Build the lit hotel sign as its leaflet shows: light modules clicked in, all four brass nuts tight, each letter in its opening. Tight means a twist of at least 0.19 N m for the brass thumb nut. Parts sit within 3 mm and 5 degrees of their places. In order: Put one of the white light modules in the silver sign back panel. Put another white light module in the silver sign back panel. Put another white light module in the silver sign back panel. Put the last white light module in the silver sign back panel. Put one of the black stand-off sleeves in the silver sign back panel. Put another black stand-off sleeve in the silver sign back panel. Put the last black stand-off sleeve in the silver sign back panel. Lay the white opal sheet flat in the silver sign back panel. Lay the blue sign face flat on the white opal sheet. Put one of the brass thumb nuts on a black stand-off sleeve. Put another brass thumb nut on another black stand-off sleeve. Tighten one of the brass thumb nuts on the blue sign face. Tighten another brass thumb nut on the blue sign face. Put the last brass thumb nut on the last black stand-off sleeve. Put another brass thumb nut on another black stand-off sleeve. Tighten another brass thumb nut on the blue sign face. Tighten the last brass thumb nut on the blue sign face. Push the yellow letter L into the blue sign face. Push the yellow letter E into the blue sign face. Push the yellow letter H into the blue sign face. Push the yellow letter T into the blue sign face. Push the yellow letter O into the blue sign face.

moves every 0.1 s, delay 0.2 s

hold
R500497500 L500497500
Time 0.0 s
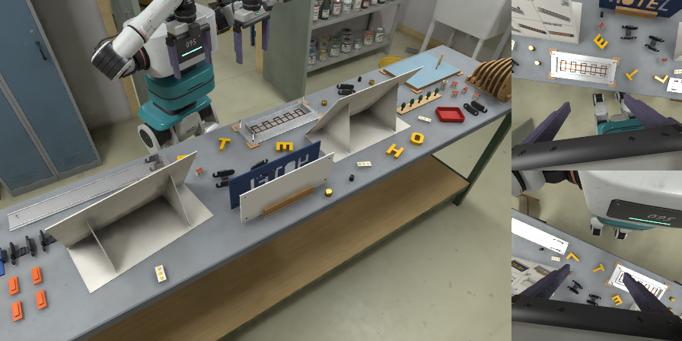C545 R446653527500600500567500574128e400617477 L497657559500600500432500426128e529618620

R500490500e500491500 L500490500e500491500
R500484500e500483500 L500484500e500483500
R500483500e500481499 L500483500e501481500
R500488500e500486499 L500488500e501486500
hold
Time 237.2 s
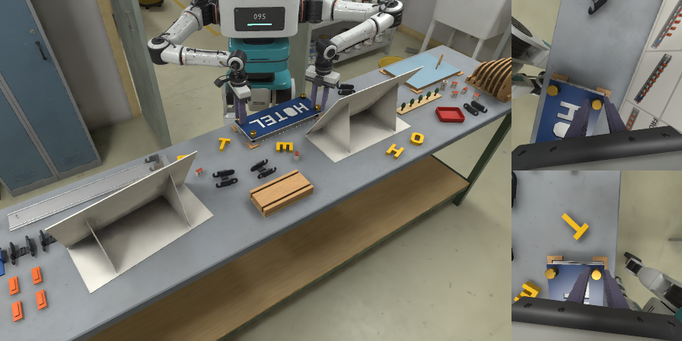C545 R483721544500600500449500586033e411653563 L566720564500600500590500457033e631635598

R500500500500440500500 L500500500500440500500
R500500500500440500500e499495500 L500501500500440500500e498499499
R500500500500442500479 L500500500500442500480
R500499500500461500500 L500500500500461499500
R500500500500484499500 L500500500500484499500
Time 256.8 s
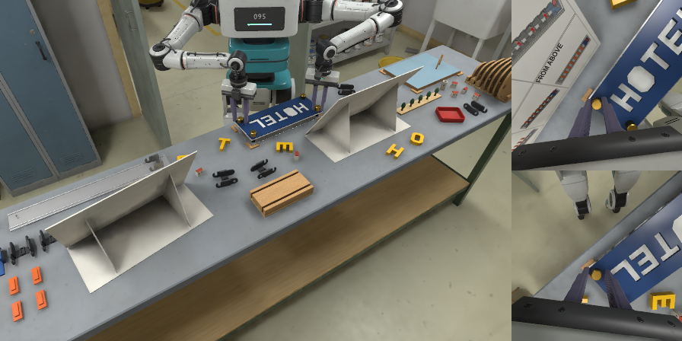C545 R484721544500600500598500482038e411659563 L566721564500600500403500525024e630634598

R499500500500440500500
R499500500500441500500
R500500500500441500500
R501500500500440500500
R501500500500440500500
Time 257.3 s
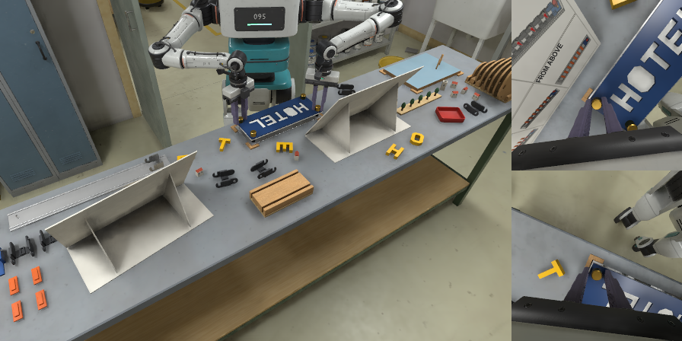C545 R483721544500600500560500580038e411658563 L566721564500600500403500525024e630634598

R500500501500454500500
R499500501499478500500
R499500500499494500500
R500500499
hold
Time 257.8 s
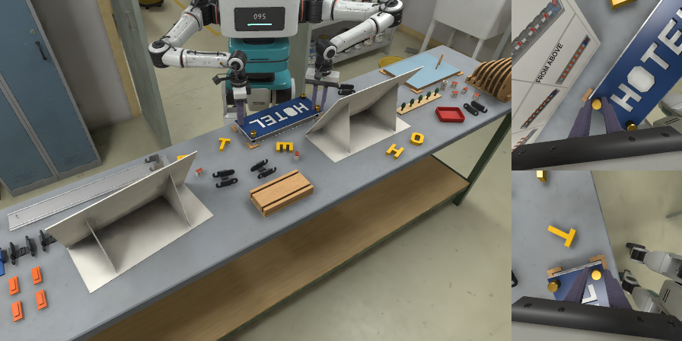C545 R483721544500600500488500599038e411656563 L566721564500600500403500525024e630634598

hold
hold
R500500500500500500462
hold
hold
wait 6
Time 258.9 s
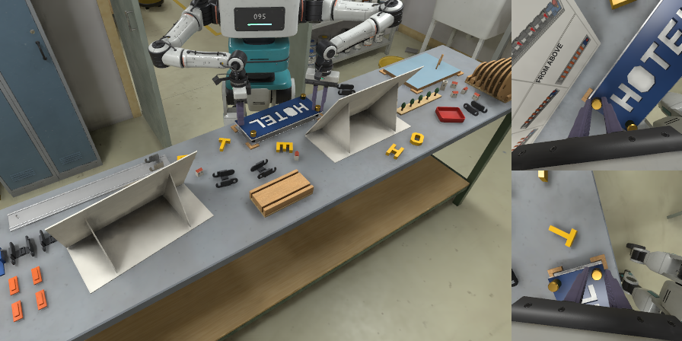C545 R483721544500600500488500599036e411656563 L566721564500600500403500525024e630634598

hold
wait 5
R500500500500504500500
R500500500500510500500
R500500500500514500500
R500500500500513500500
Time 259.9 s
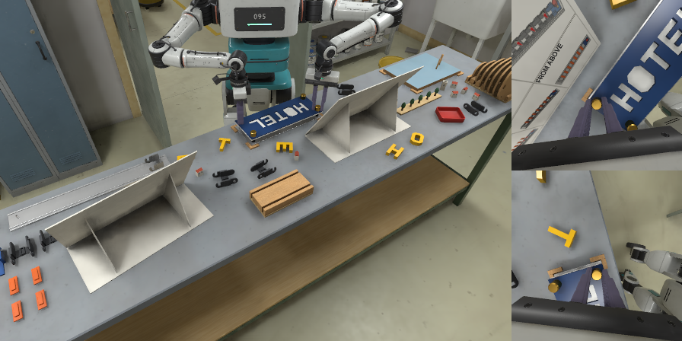C545 R483721544500600500491500600024e411656563 L566721564500600500403500525024e630634598

R500500500500510500500
R500500500500496500500
R500500500500493500500
hold
hold
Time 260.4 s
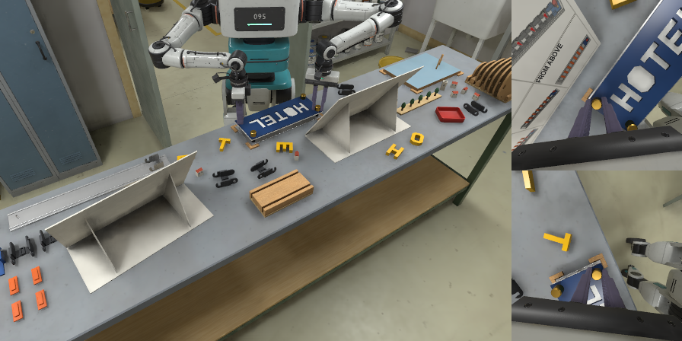C545 R484721544500600500501500600024e411657563 L566721564500600500403500525024e630634598

hold
R500500500500500500515
R500500500500500500514
hold
hold
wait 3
